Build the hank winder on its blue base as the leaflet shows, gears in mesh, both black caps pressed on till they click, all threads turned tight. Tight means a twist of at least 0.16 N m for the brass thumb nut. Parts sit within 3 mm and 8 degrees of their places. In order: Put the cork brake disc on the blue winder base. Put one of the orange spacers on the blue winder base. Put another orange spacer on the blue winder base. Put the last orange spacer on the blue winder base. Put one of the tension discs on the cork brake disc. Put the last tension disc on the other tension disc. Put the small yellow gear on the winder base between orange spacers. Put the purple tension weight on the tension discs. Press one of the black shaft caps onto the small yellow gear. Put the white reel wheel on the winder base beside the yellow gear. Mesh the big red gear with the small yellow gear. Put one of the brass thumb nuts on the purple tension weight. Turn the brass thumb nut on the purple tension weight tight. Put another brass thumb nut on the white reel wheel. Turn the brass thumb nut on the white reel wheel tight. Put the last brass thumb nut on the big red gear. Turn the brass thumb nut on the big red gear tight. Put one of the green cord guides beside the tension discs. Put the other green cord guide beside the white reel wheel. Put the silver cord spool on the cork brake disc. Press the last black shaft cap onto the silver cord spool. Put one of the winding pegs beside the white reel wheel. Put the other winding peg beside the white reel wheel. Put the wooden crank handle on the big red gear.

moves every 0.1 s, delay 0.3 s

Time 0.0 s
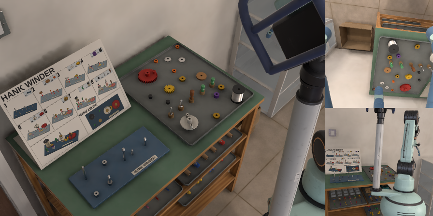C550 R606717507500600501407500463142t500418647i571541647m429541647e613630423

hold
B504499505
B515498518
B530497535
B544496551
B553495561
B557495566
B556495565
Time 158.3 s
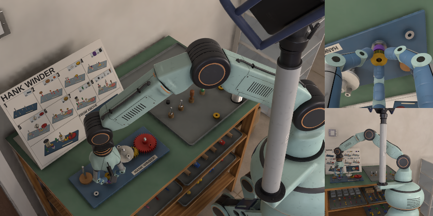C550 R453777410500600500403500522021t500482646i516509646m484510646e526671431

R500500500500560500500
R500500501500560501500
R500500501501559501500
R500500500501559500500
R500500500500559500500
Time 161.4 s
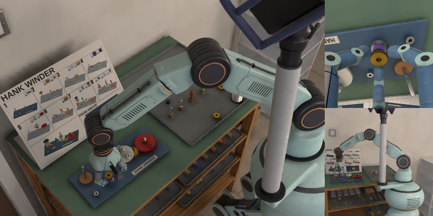C550 R453777411500600500402500481032t500476647i521512646m479512647e526670432

R500500500500441500500
R500500500500440500500
R500500500500440500500
R500500500500440500500
R500500500500440500500
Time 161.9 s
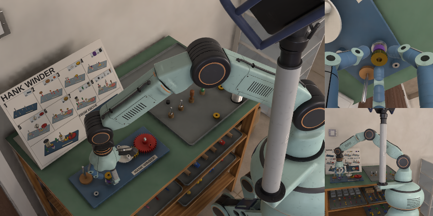C550 R453777411500600500474500403032t500476647i521512646m479512647e526670432

R500500500500440500500
R500500500500441500500
R500500500500441500500
R500500500500444499500
R500500500500465499500
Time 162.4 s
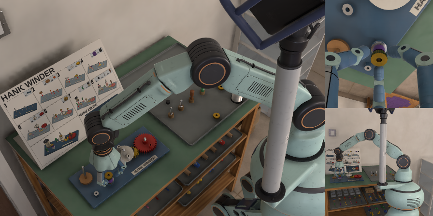C550 R453777411500600500576500435032t500476647i521512646m479512647e526670432

R500500500499488500500
hold
R500500500500500500500
hold
Rt500505500i497498501m505497500
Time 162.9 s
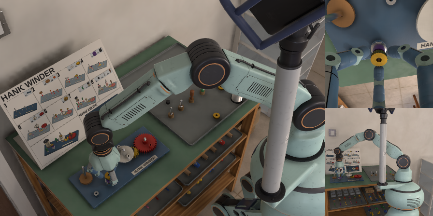C550 R453777411500600500600500505032t500476647i521512646m479512647e526671432

R500500500500502500500
R500500500500504500500t500505500i496498500
R500500500500505500500t500505500i495497500m505497500
R500500500500510500500t500501500i495497500m501500500
R500500500500528500500t500502499i497499499m503498498
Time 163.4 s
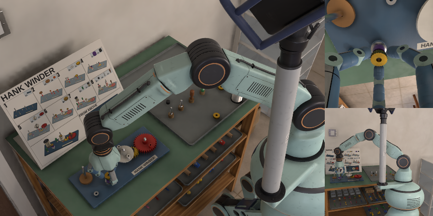C550 R453777411500600500600500504027t500479647i519511647m482510647e526671432

R500500500500548500500t500506497i492496496m508494496
R500500500501557500500t500511495i488494493m512491493
R500500500501559500500t500512495i485493492m514490492
R500500500501559500500
R500500500500560501500i486494493
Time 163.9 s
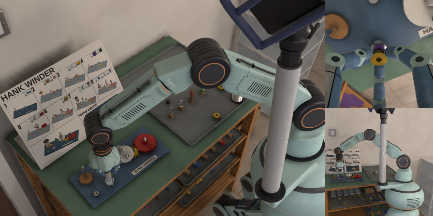C550 R453777411500600500593500462023t500481647i517509647m484510647e526671432

R500500500500559501500
R500500500500558500500
R500500500500559499500
R500500500500560500500
R500500500501559500500
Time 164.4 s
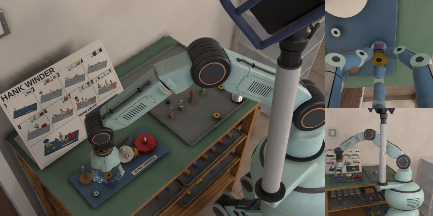C550 R453777411499600500507500400021t500482647i516509647m484510646e526670432

R500499500501559500500
R500500500500560500500
R500500500500560500500
R500500500500560500500
R500500500501559500500
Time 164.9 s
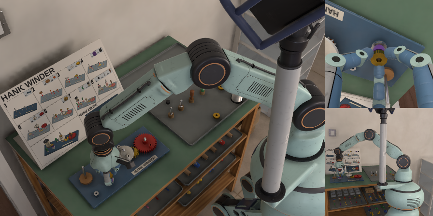C550 R453777410500600500415500448021t500482647i516509647m484510646e526671431

R500500501501559500500
R500500500500559501500
R500500500500560501500
R500500500500559500500
R500500500500559500500
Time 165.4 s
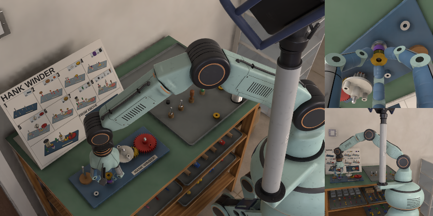C550 R453777410500600500410500543021t500482647i516509646m484509646e526671431

R500500500501559500500
R500500500501559500500
R500500500500560500500
R500499500500560500500
R500500500501554500500
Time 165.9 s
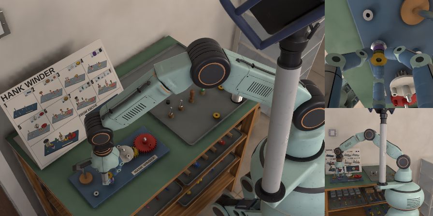C550 R453777410500600500509500600021t500482647i516509646m484509646e526671432

R500500500501535500500
R500499500500513500500
Rt500509496i489494494m511492494
R500500500500500500500t500508496i491495495m509493495
hold
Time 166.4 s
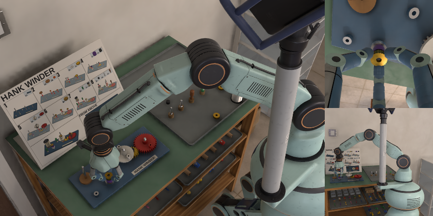C550 R453777411500600500587500550021t500482647i516509646m484509646e526671432

Rt500506498i493496497m507494497
R500499500500498500500t500502499i497499499m502498499
R500499500500493500500t500499500i501501500m499501500
R500500500500473500500t500497500i503502500m498502500
R500500500500452500500t500495500i504502500m496503500
R501500500500443500500t500495500i504502500
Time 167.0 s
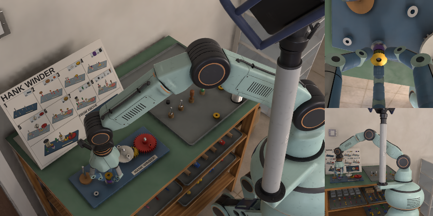C550 R453777411500600500587500549022t500481647i516509647m483509647e526671432

R500500500499441500500t500497500
R500500500499439500500
R500500501500439500500
R500500500500441500500
R500500500500440499500
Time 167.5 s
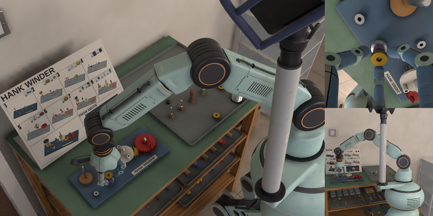C550 R453777410500600500512500599033t500475647i521512647m479513647e526670432

R500500500499440499500
R500500500499440500500
R500500500499440500500
R500500500500440500500
R500500500500441500500
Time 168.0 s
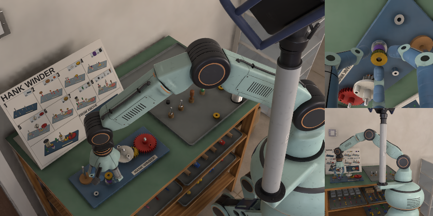C550 R453777411500600500416500555034t500475647i521512647m479513647e526671432

R500500500500441500500
R500500500500441500500
R500500500500440499500
R500500500500441499500
R500500500499440500500
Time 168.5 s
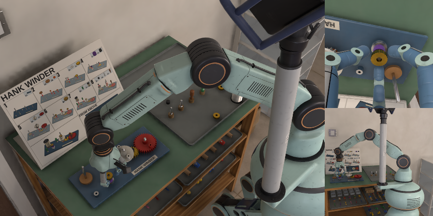C550 R453777411500600500414500449034t500475647i521512647m479513647e526670432

R500500500499440500500
R500500500500441500500
R500500500500441500500
R500500500500440500500
R500500500500439500500
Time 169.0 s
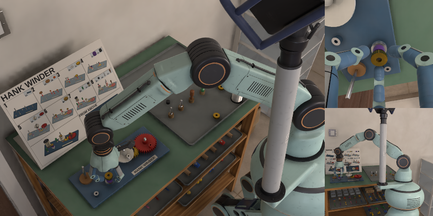C550 R453777411500600500508500400034t500475647i521512647m479513647e526670432

R500500500499440500500
R500500500499441500500
R500500500500445500500
R500500500500465500500
R500500500500487500500
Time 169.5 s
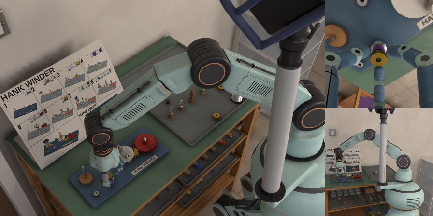C550 R453777411500600500593500464034t500475647i521512647m479513647e526671432

hold
hold
R500500500500502500500t500505500i496497500m505497500
R500500500500503500500
R500500500500505500500t500505500i495497500m505497500
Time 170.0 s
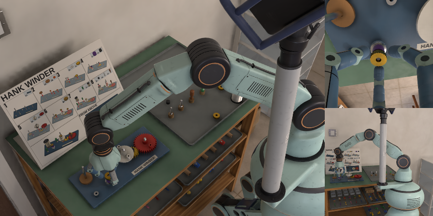C550 R453777411500600500600500505034t500475647i521512647m479513647e526671432

R500500500500510500500t500505500i495498500m506496499
R500500500500528500500t500501500i495498500m501499499
R500500500500548500500t500503499i497499499m504497498
R500501500501557500500t500507496i492496495m509494495
R500501500501559500500t500511495i487493493m514491493
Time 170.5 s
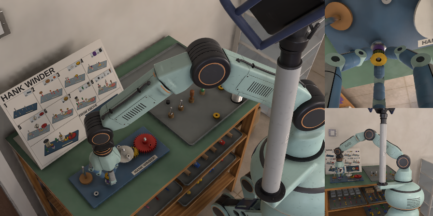C550 R453777411500600500600500491023t500480647i517509647m483510648e526670432

R500500500500559500500t500512494i486492492m515490491
R500500500500560500500t500511495m514490492
R500500500501560500500i486493493
R500499500501560500500
R500499500500559500500
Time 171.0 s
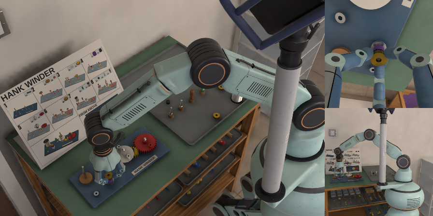C550 R453777411500600500541500409021t500482646i516508646m485510647e526671432

R500500500500560500500
R500500500500559500500
R500499500501559500500
R500499501501560500500
R500500501500559500500
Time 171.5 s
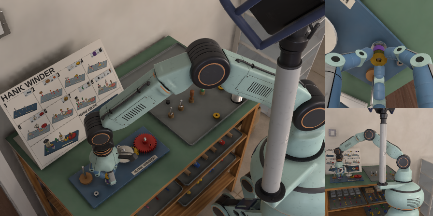C550 R453777410500600500437500423021t500482646i516509646m485510647e526671432

R500500500500559501500
R500499500501559500500
R500499500501559500500
R500500500500559500500
R501500500500559501500
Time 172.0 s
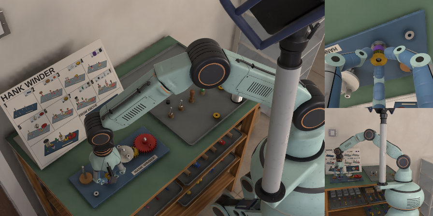C550 R453777410500600500403500522021t500482646i516509646m485510647e526671432

R500500500501559500500
R500499500501559500500
R500499500500560500500
R501500500500560501500
R500500500501559500500
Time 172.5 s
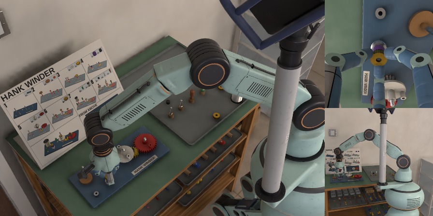C550 R453777411500600500476500597021t500482646i516509646m484510647e526671431

R500499500501558500500
R500499500500555500500
R500499500500535500500
R500500500500513500500
Rt500509496i488494494m511491494
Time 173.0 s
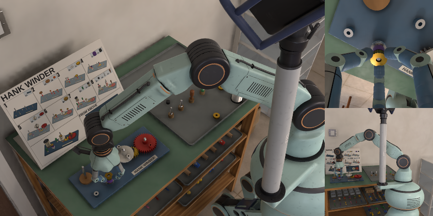C550 R453777411500600500575500566021t500482646i516509646m485510647e526671431

Rt500507497i490496495m509492495
Rt500506498i492497497m507494497
R500499500500498500500t500502499i497499499m503498499
R500499500500493500500t500499500i501500500m500501500
R500500500500474500500t500497500i503501500m498502500
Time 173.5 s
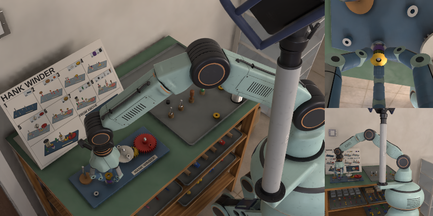C550 R453777411500600500587500548021t500481646i516509646m484509647e526671432

R500500500500455500500t500496500i504502500m497503500
R500500500500446500500
R500500500500445500500i503501500m497501500
R500500500499444500500i502501500m498500499
R500500500499444500500t500499500i501501500
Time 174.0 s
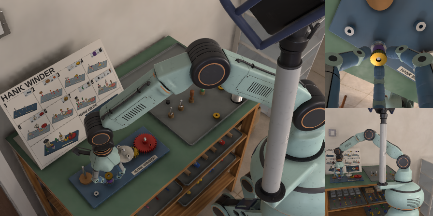C550 R453777411500600500556500583029t500477647i519511647m481512647e526671432

R500500500500443500500
R500500500500443500500
R500500500500443499500
R500500500500445499500
R500500500499445500500
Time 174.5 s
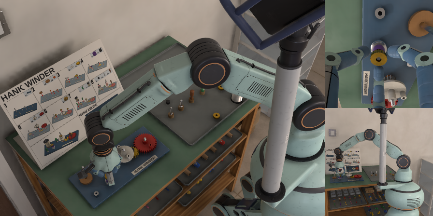C550 R453777410500600500456500590033t500476647i521512647m479512646e526671432

R500500500499444500500
R500500500500444500500
R500500500500444500500
R500500500500444500500
R500500500500443499500
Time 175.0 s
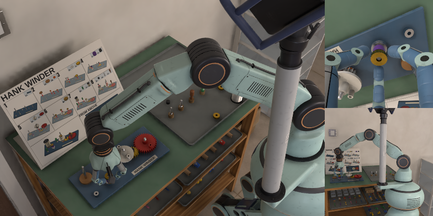C550 R453777411500600500400500507033t500475647i521512647m479512646e526671432

R500500500500443499500
R500500500499444500500
R500500500499444500500
R500500500500445500500
R500500500500444500500
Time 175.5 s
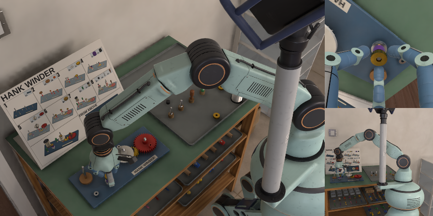C550 R453777411500600500436500423033t500475647i521512647m479512646e526671431

R500500500500447500500
R500500500500467500500
R500500500500488500500
hold
hold
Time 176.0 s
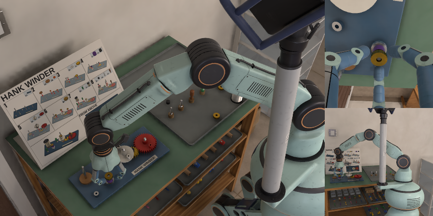C550 R453777411500600500533500406033t500475647i521512647m479512646e526671432

R500500500500502500500t500505500i495497500m504498500
R500500500500504500500
R500500500500505500500t500505500i495497500m504498500
R500500500500509500500t500505500i495497500m504498500
R500500500500527500500t500501500i498499499m501499500
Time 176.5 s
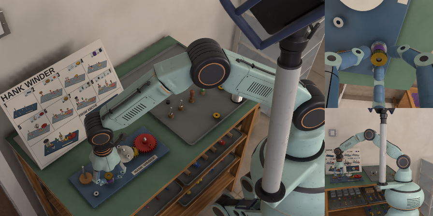C550 R453777411500600500541500409029t500478647i519511647m480511646e526671432

R500500500500545500500t500510495i486493492m512492493
R500501500500553500500t500520489i474487483m524485484
R500500500501554500500t500526485i468483476m530481477
R500499500501554500500
R500499500500556500500t500524486
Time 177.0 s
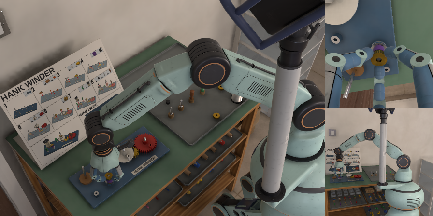C550 R454777411500600500492500400021t500482646i516508646m484510646e526671432

R500499500500555500500i468485477
R500499500500554500500
R500499500500544500500
R500499500501535500500
R500499500501530500500
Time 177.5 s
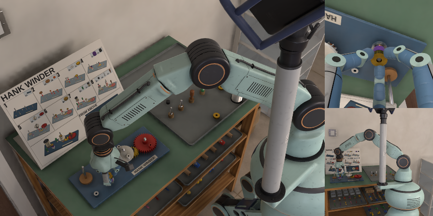C550 R454777411500600500416500446019t500483646i516508646m485510645e526671432

R500499501500529501500t500521487i471486480m525482481
R500499501500530501500t500516491i476490486m520486487
R500499501500529500500t500518491i475489485m521485486
R500499501500529500500t500520489i472488482m524483483
R500499500500529500500t500523487i468487478m526481480
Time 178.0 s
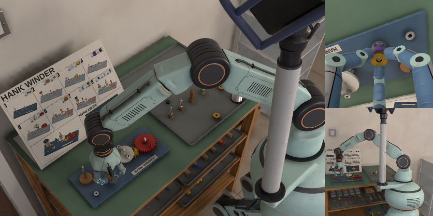C550 R454777410500600500401500516019t500483646i516508646m485510645e526671432

R500499500500529500500t500524486i466488477m526479479
R500499500501529500500m525478479
R499499500501522500500i465490477m523477480
R500500501500514500500i465493478m523474479
R501499501500511500500
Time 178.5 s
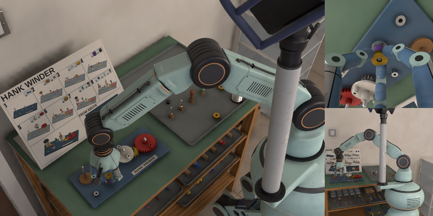C550 R454777410500600500424500565020t500483646i517504646m488513645e526671432

R501499501500510500500i466497479m522472478
R501499501500509500500m521470478
R501499502500509500500i466499479m520469478
R501499502500510500500
R501500500500498500500i465500479m520467477
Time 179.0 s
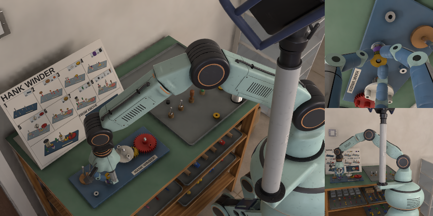C550 R453777410500600500443500582019t500483646i516501645m488515645e526671431

R501500500500494500500t501524485i465501479
Rt501524486i465502480m520466477
hold
Rt501524486i466502480m520465476
R501499501t501518490i472499485m518472482
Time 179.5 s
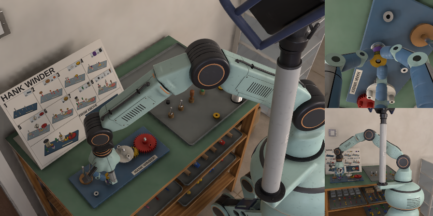C550 R453778410500600500446500584018t500483645i515503645m487514645e526671431

Rt500507497i491499496m507492496
Rt500499500i501500500m500501500
R501498501t500497500i503501500m498502500
R501496501t500495500i504503500m496502500
R501490501t500492500i507508500m492501500
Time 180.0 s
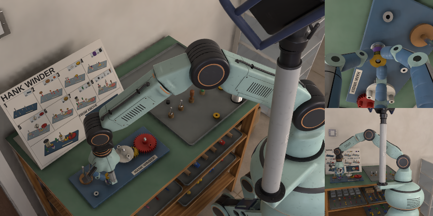C550 R453777410500600500446500584019t500483646i515503645m486514646e526671431

R503482502i508510501m493499501
R510474510500498500500t500496501i504507501m495498501
R519471520500495500500m498498501
R530481532500492500500m499498500
R539492542500491499500
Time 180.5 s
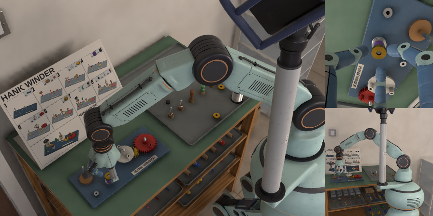C550 R454771411500600500445500584037t500473646i524511646m479516646e527668432

R543498546500490499500i499500500
R544499547500489499500
R545500548500489499500
R544500548500489499500
R544500547501490499500
